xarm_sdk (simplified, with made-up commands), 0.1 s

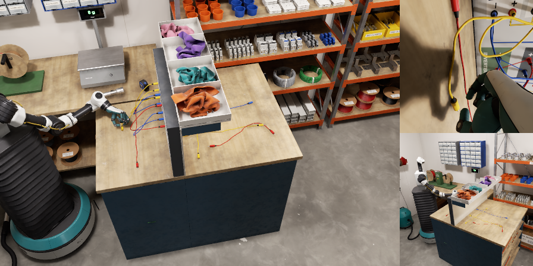R 509 -384 26, -46 -57 -68, 74 -67 7, 8, tips 17 31 106, 18 63 107, 6 43 74, -10 40 66, -21 39 60. Base. Camera -464 -1761 1691, 53 42 -73, 60 -80 -3
arm.set_servo_cartesian([508.9, -384.2, 25.7, 174.3, 47.0, 43.7])
arm.set_gripper_position(70)
arm.move_thumb(17.3, 30.5, 106.5)
arm.move_index(18.0, 63.4, 107.3)
arm.move_middle(6.4, 43.4, 74.2)
arm.move_ring(-9.8, 40.4, 65.9)
arm.move_little(-21.4, 39.1, 59.7)
base.move(0.0, 0.0, 0.0)

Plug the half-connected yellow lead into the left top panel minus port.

arm.set_servo_cartesian([508.5, -384.6, 10.7, 174.4, 46.9, 43.4])
arm.move_thumb(17.3, 30.0, 106.6)
arm.move_index(17.8, 63.4, 107.2)
arm.move_middle(6.3, 43.9, 73.7)
arm.move_ring(-9.8, 40.7, 65.1)
arm.move_little(-21.0, 39.4, 59.9)
